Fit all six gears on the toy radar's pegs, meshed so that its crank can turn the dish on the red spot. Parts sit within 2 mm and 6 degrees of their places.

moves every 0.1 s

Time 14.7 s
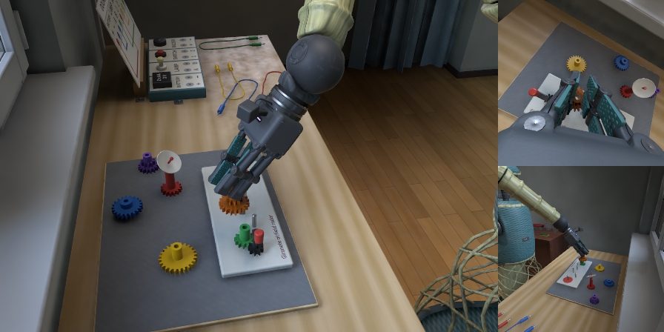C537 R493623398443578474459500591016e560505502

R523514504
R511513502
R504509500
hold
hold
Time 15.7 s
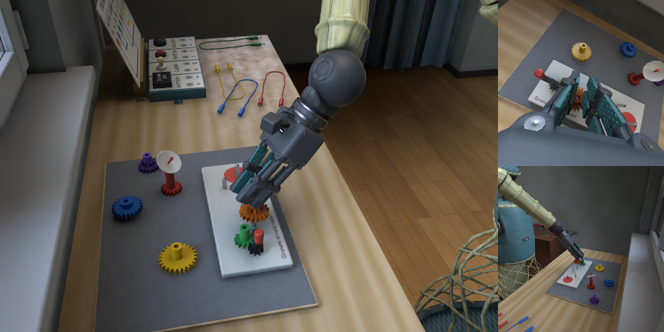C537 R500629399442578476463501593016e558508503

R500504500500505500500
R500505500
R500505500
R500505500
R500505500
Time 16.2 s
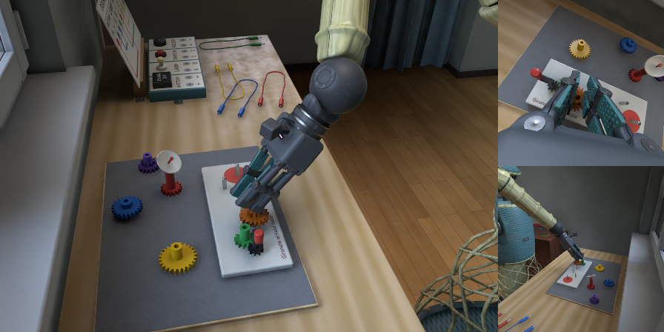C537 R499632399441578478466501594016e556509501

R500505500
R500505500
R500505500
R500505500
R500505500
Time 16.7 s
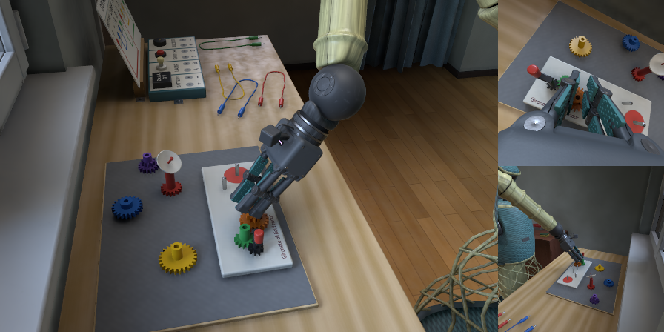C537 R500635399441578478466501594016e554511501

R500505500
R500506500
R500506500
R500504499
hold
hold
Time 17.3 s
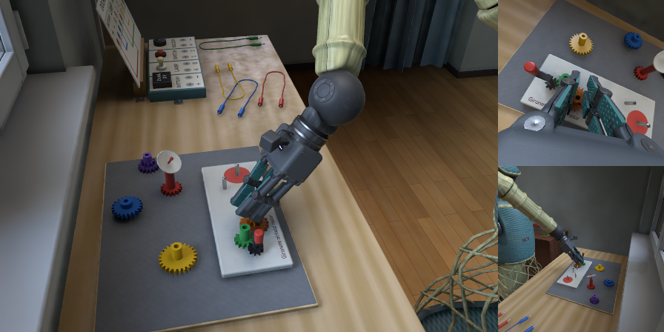C537 R500637399441578478466501594016e552513501

R500500500
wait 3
R500500500500500500510
R500500500500500500508
hold
hold
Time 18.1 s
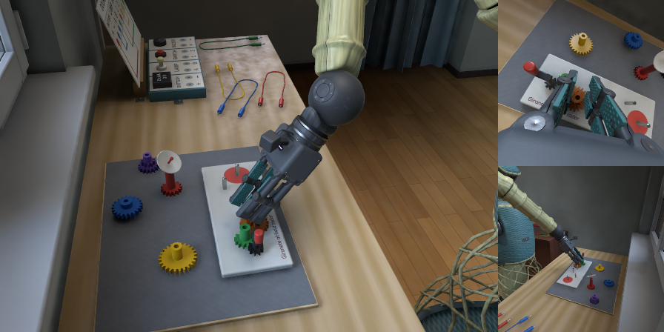C537 R499637400441578478466501594024e552513501

R501498500
R503492500
R505484502
R504474505
R496467511500501500500
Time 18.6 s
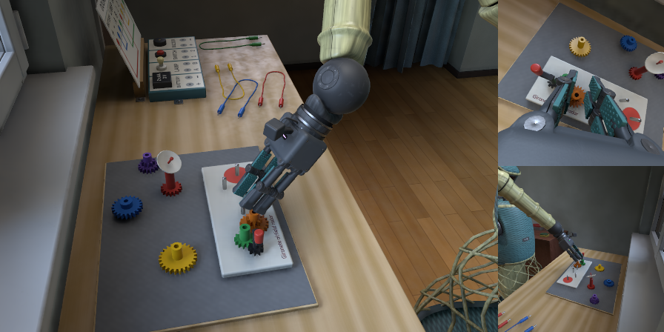C537 R501630401441578478466501594024e558508503

R483467521500503500500
R473473529500505499503
R466481533501505499500
R462487533501505500505
R460493534500506500500
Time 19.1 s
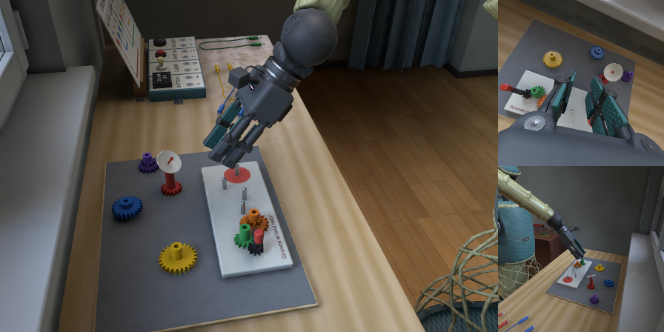C537 R486617416440578483473501596029e568503513

R460497535500506500500
R460501534501506500500
R460505533501506500500
R460510531500505500500
R461514530500505500503
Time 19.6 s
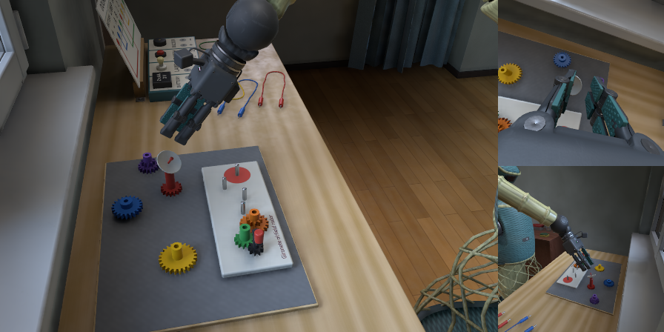C537 R463619435440579489483501599029e564510519

R462520529501505500500
R466524525501505500500
R475526517
R483525511500502501500
R491519505
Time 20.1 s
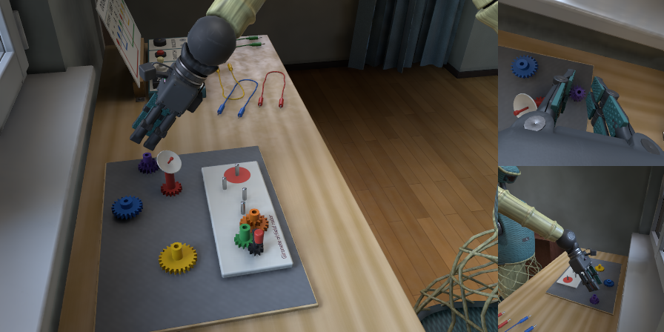C537 R447632447440579494490500600032e555520519

R497511500
R500504499
hold
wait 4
R500499499
hold
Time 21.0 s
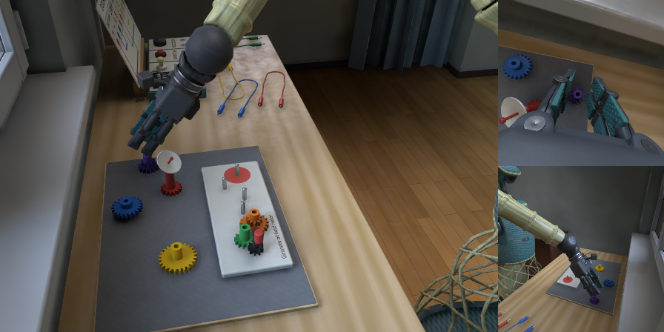C537 R446634447439579494491500600032e554521519

hold
R499503499
R498507499
R496510499
R495512499
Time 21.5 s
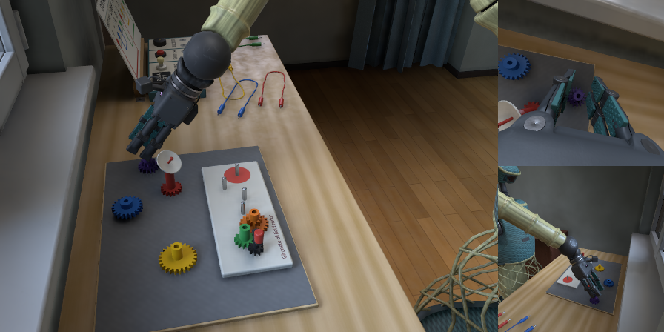C537 R445638447439579494491500600032e552523518

R496510499
R497506499
R499502499
hold
hold
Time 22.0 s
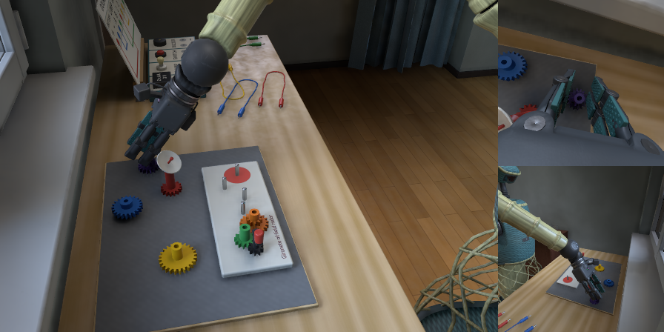C537 R444640446439579494491500600032e550525517

R500500500500500500478
hold
R500499500
hold
R500498500
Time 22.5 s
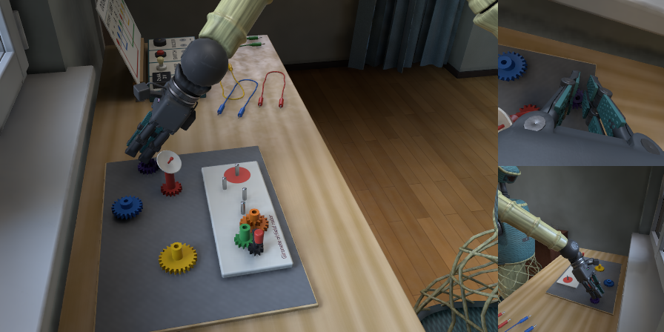C537 R444640446439579494491500600016e550525517

R500493500500500500493
R502484499
R507470496e513481498
R512460493501499500500
R521458487501498500500
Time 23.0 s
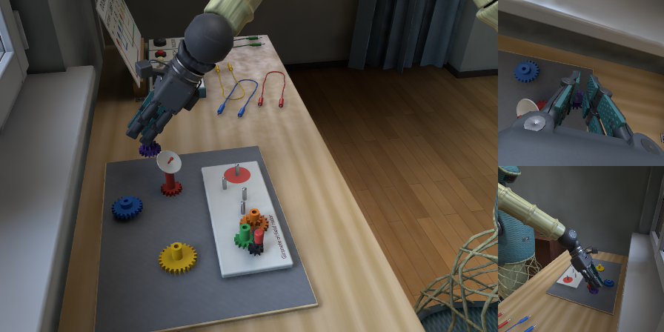C537 R448626444439579494489500599016e556517517

R530463482500497500500
R536471480500496500500
R540477477500495499500
R543485475500495499500
R544492474500495499500
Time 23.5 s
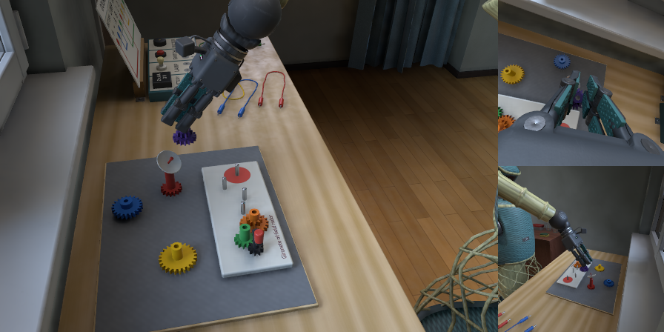C537 R469613432440579489481500598016e568506519

R545499473500495500500
R545506473500495500500
R542515475500495499500
R538523478500495499500
R528529484500496499500
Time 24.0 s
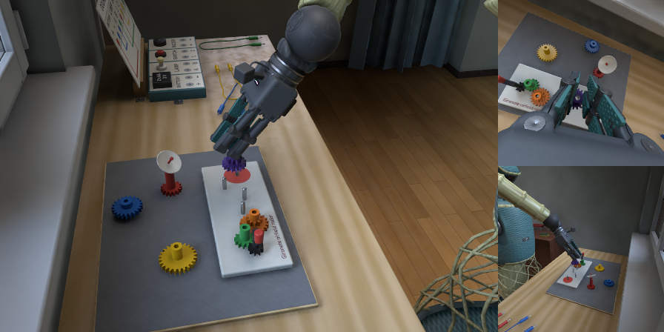C537 R492620419441579484473499596016e570502515

R517529490
R508524495499499500500
R503515498
R501506499
hold
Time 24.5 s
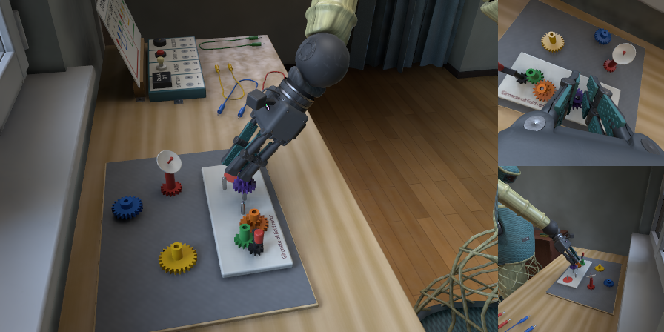C537 R495629417441579482471500596016e564507514

hold
R500500500
hold
hold
R500501501500502500500
R500502502500507499500
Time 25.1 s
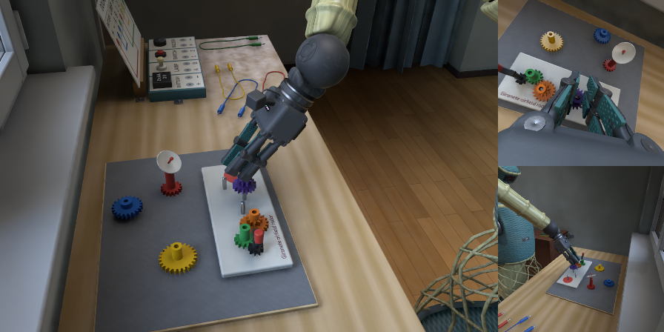C537 R495629418441579484474500597016e563507514

R500503502500507499500
R500504500501504500500
R500504500
R500505500
R501505500
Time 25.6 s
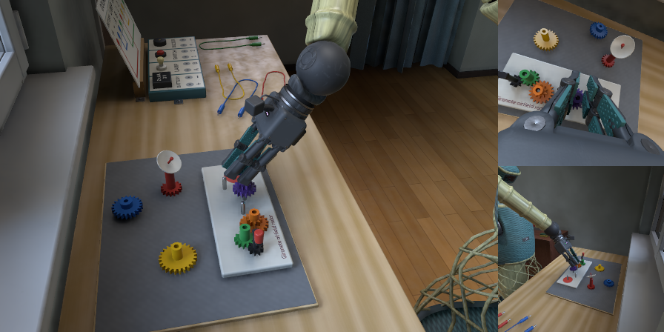C537 R495632418440579488479500598016e561508511

R501505500
R500505500
R500505500
R500505500
R500505500
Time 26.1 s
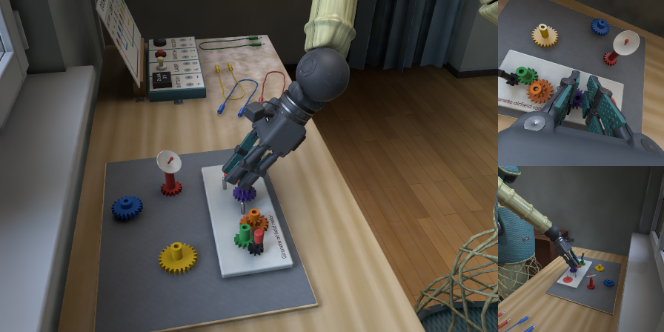C537 R495635418440579488479500598016e559510511

R500505500
R500505500
R501505500
R501505500
R500504500
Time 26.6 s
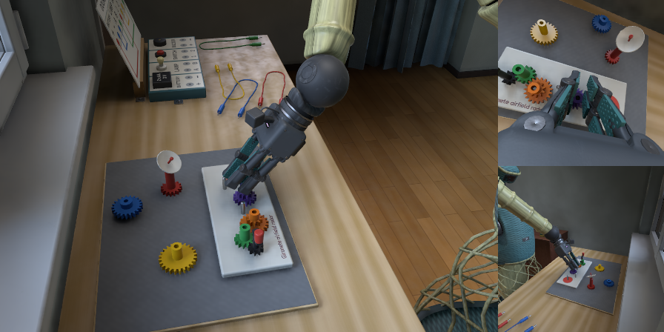C537 R495637418440579488479500598016e557512511

hold
hold
R500500500
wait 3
R500500500500500500510
R500500500500500500508
hold
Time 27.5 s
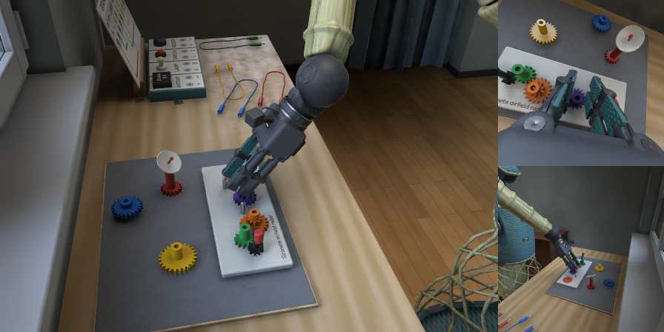C537 R495637418440579487479500598024e557512511

hold
R501498499
R503494500
R504488501
R504481501
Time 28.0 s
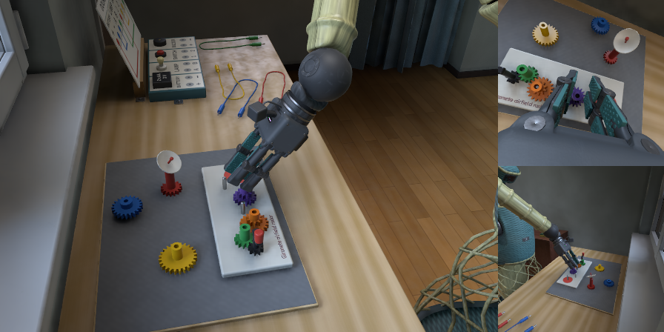C537 R496633418440579487479500598024e560510512

R496478500
R481479498500499500500
R466483496500499500506
R458488495500499500500
R454492495500498501509
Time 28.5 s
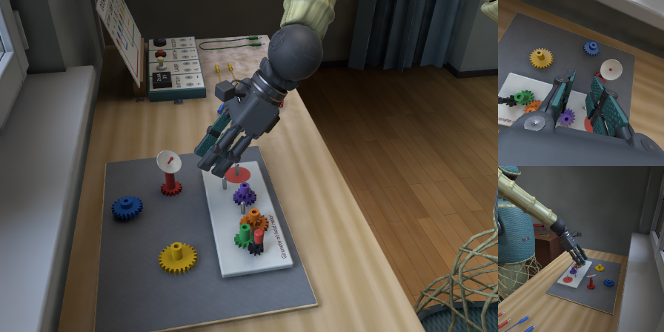C537 R481624417441579486478500597033e562506510

R453497495
R452500494499499501500
R453504494
R454508495500499501500
R456513494500498501500
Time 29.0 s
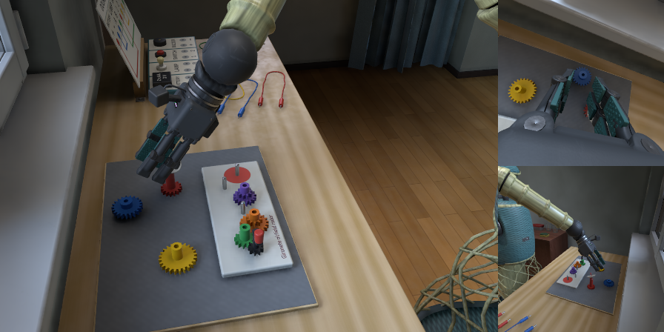C537 R455626414440579485475500597035e552514503

R461517494500499501503
R470519496
R481518497e486514489
R490514498e491509493
R496509499e495505496
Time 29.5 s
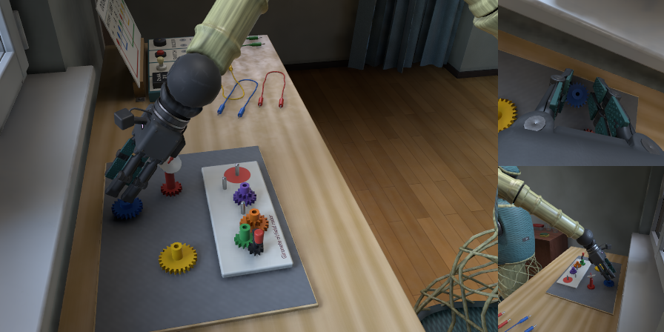C537 R442635412440579484475500597038e543523497

R500505500500499500500
hold
R500500500
hold
R500501499
R499503499
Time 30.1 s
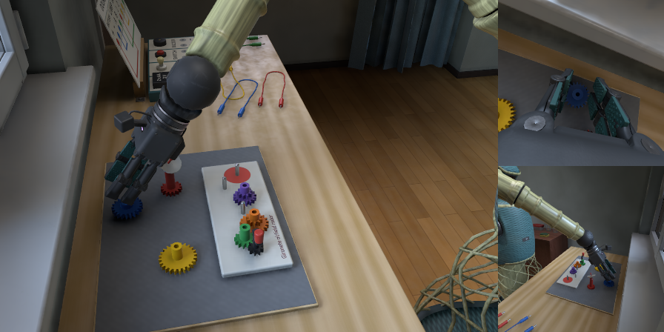C537 R442636412440579484474500597038e543524497

R497506499
R496509499
R496510499
R497507499
R498504499500501500500
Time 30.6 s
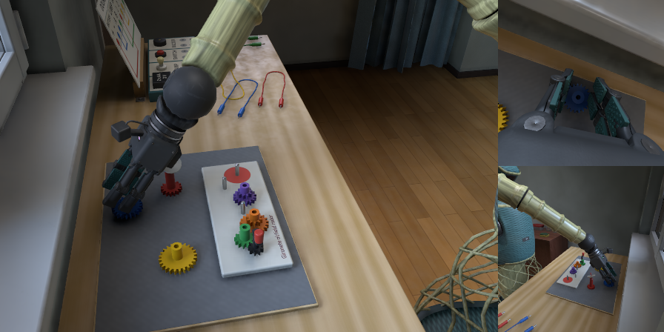C537 R440640411440579484474500597038e540526495

hold
hold
R501500500500500500477
hold
hold
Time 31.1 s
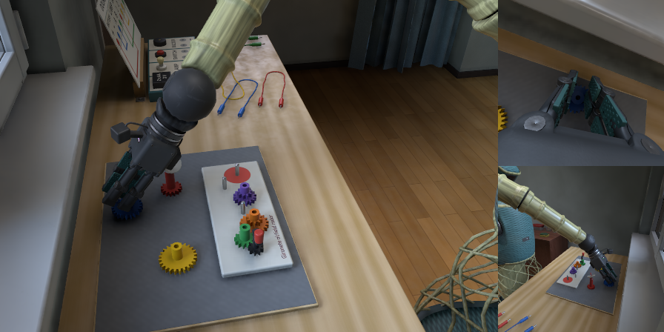C537 R440641411440579484475500597022e540527495

hold
R500499500
R500495500
R502489500500500500490
R512481499500499500500
R524475498500497500500
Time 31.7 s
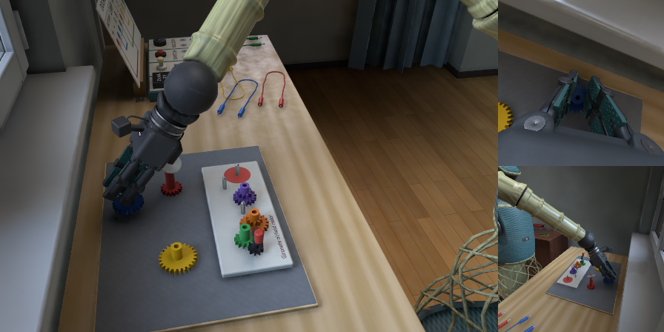C537 R442636411440579484474500597022e542524496

R534473497500496500500
R541478496500496500500
R545483496500496500500
R547487496500495499500
R548490496500495499500
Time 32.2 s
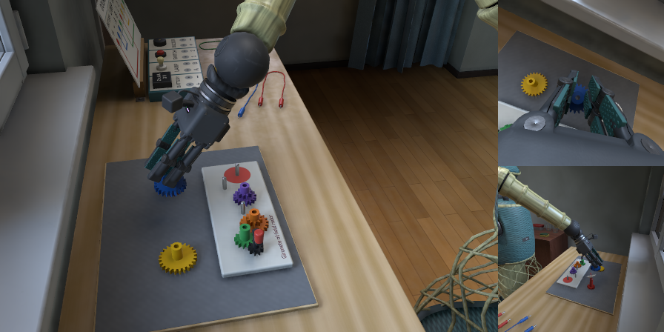C537 R465625410441578479467500594022e554512505

R548493496500495500500
R548497496500495500500
R546501496500495499500
R538507497500496499500
R529513497500497499500
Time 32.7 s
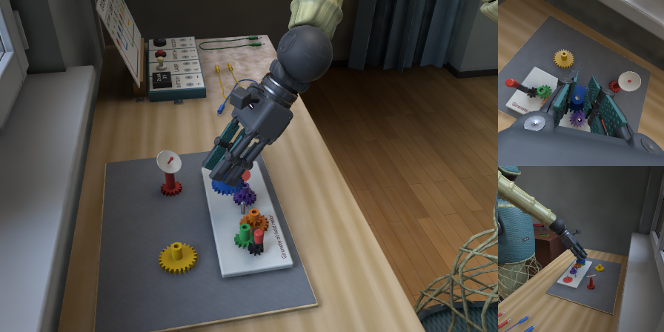C537 R490624408443578474459500591022e561508512

R517514498
R508511499
R503507499
hold
hold
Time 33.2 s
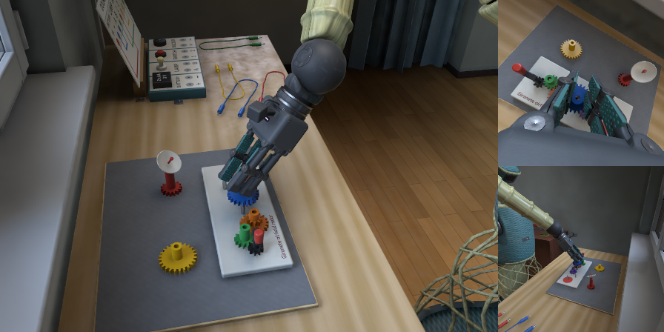C537 R495629407444578473457501590022e559511513

hold
hold
R499501501
R499502501
R500504500
R501505500
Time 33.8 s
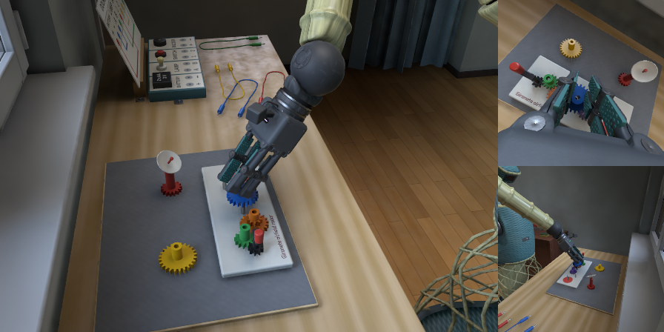C537 R494630408444578473457501590022e559511513

R501505500
R500505500500500499500
R500505500
R500505500
R500505500
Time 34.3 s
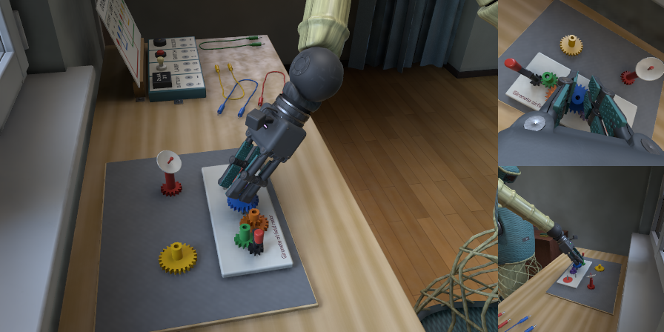C537 R494633408445579473457501590022e557513513

R500505499
R500505499
R501505500
R500505500
R500506500
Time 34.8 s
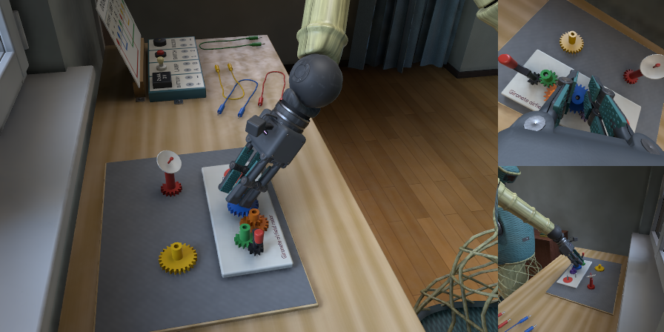C537 R494636408445579473457501590022e555516513

R500505499
R500504499
hold
R500502500
hold
hold
R500500500
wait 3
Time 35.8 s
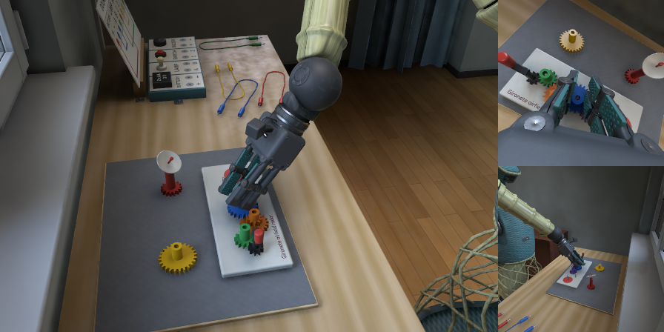C537 R494637408445579473457501590022e554517513

R500500500500500500510
R500500500500500500506
hold
hold
R501499499
R503495500
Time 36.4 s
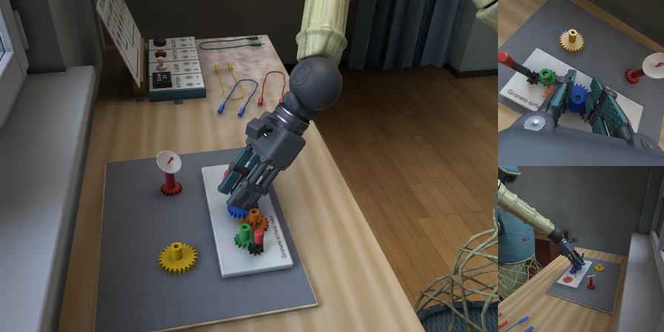C537 R495637408445579473457501590028e554517513

R504490501
R503484500
R499482496
R489484486500501500500
R478489476501503500504
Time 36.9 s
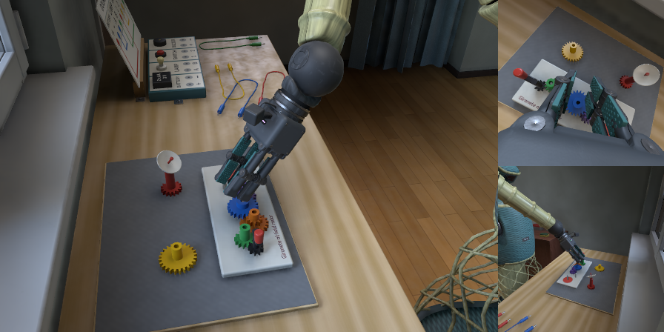C537 R492629404444579474458501591028e558511511

R471495469501503500500
R468499467500503500500
R467504469500503500500
R468508471500502501500
R473510476500502501500
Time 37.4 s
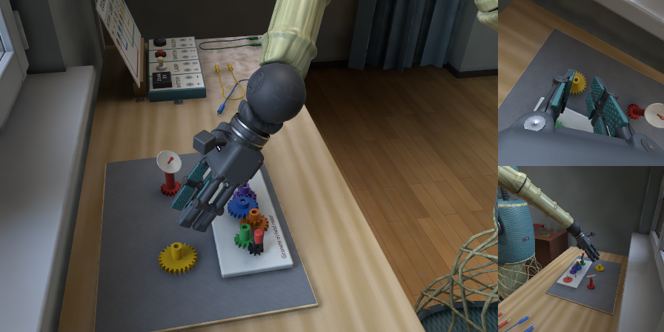C537 R475631387443579477463500593032e549513490

R480511483
R488510490
R494508496
R497503499
R500501500
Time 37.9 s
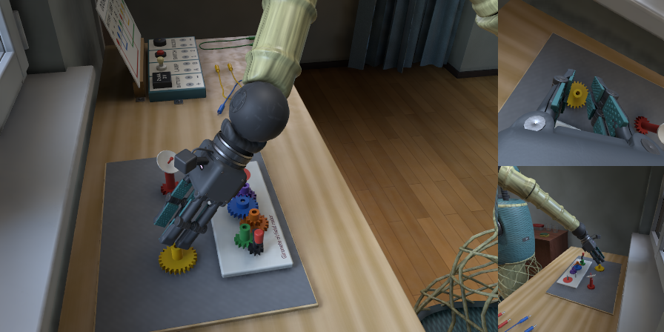C537 R470634383443579478464500593032e544518484

R501500500500501500500
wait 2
R500500500
hold
R500501500
hold
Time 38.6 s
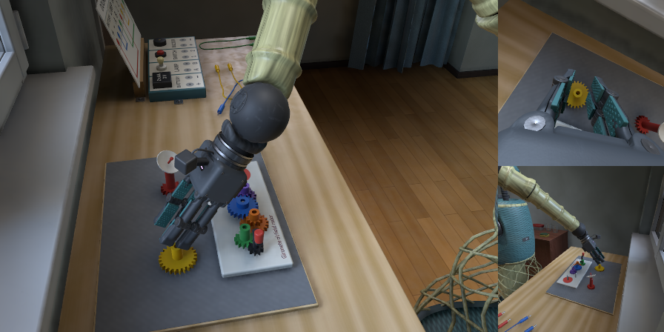C537 R470635383443579478465500594032e544518484

hold
R500500500
R499503500
R497508499
R495512498
R494514498
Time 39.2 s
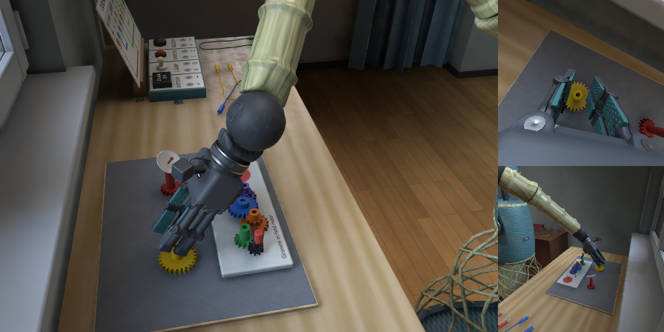C537 R468639383443579478465500594032e542520483

R496511498
R497507499
R499503499
hold
hold
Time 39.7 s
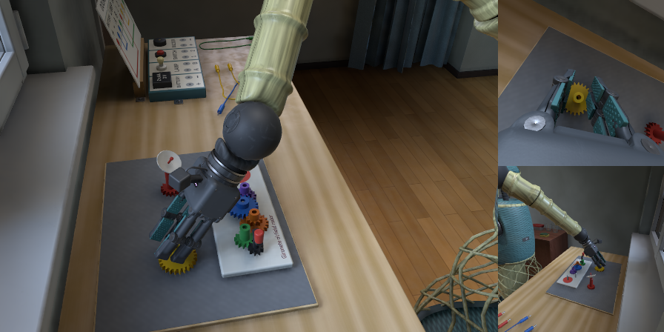C537 R467642382443579478465500594032e540523482

R500499500500499500478
hold
hold
R500500500
R500499500
R500493501
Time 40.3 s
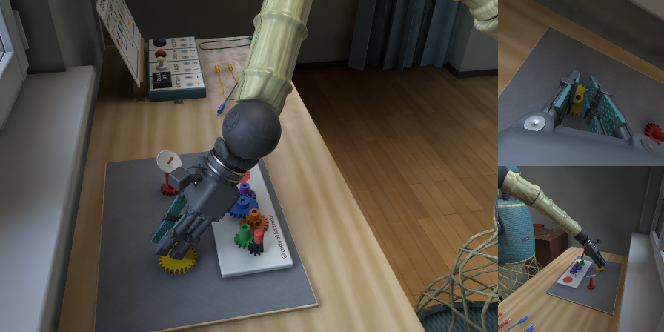C537 R467642383443579478464500593017e540523482

R502486503
R506477513500501500500
R511472525e521478523
R515473535e525477532
R517478541
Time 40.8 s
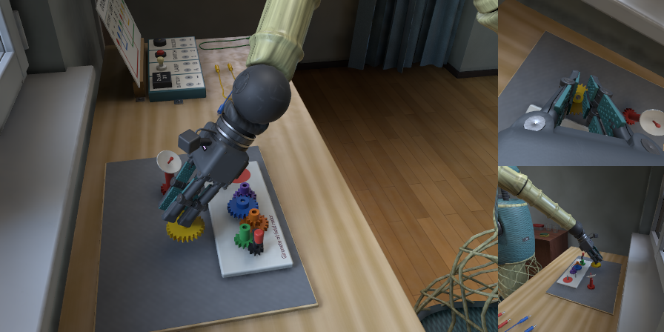C537 R472630393442579478465500594017e549514493

R518485544
R519489545
R520494546500501499500
R519499545
R515507537501501500500
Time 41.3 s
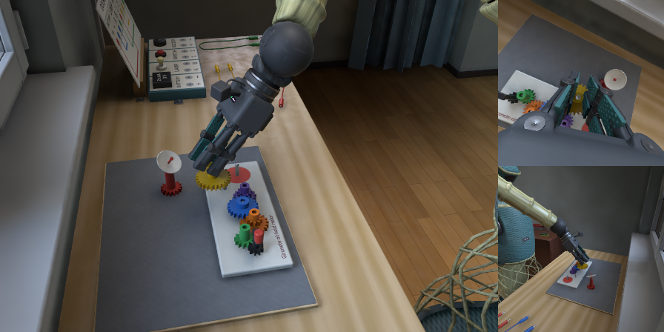C537 R482624417442579478465501594017e562510517

R512514528
R506514515
R502511505
R501506501
hold
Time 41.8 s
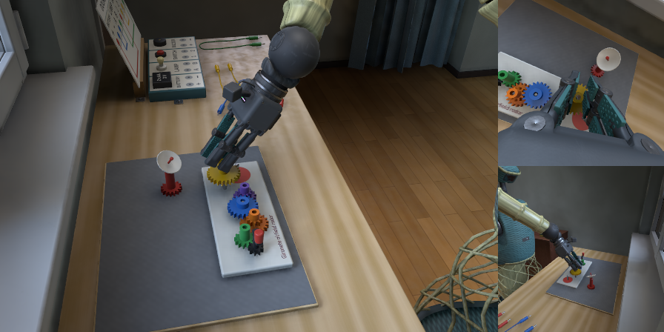C537 R485630425442579479466500594017e563513523

hold
hold
R500501499
hold
R500502500
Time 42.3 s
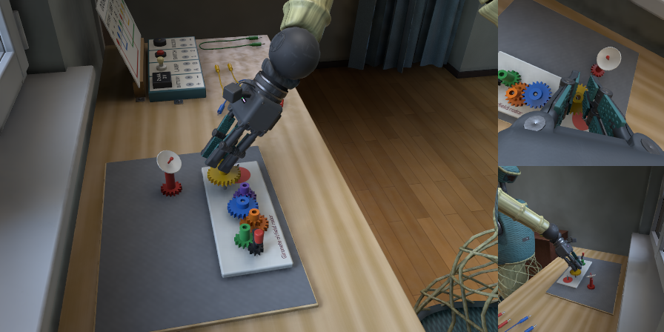C537 R485630425442579479466500594017e563513523

R500503500
R500504500
R500505500
R500505500
R500505500
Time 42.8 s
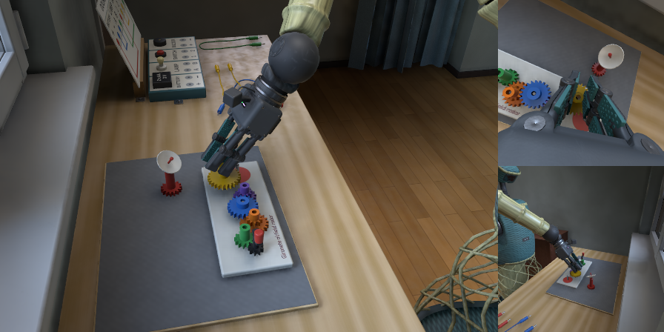C537 R485633425442579479466500594017e562515524

R500505500
R500505500
R500506500
R500505500
R500505500
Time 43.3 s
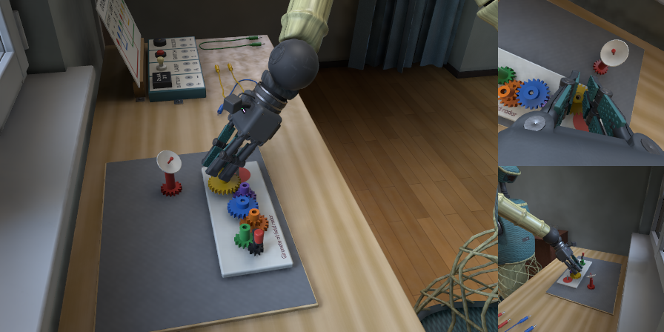C537 R485636426442579479466500594017e560517524

R500505500
R500505500
R500505500
R500505500
hold
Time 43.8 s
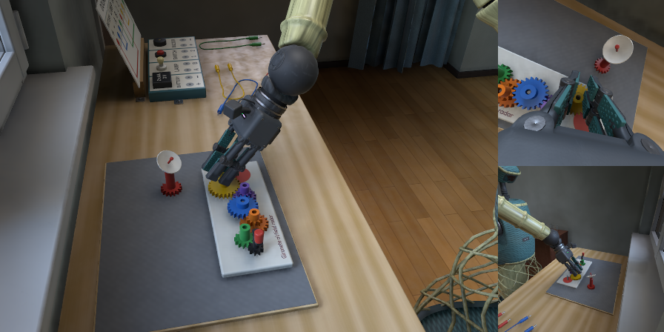C537 R485638426442579479466500594017e558519524

hold
R500500500
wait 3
R500500500500500500510
R500500500500500500507
hold
